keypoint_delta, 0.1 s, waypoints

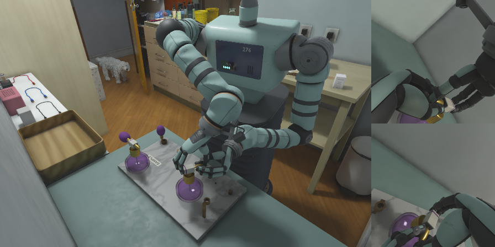R 3 461 457, 0 100 0, -95 0 -30, 56, tips 13 6 105, 20 74 105, 6 75 105. L 20 468 464, -98 -6 -19, -18 -21 96, 4, tips 12 -31 105, 20 -49 105, 5 -46 105. Base. Camera 591, -2 57 82, 100 4 0

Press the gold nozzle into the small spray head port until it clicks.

R503500501477501493522501507t503544486i498476497m499478495 L500500501501501495499499504t501493498i498507497m500501500 B500500500
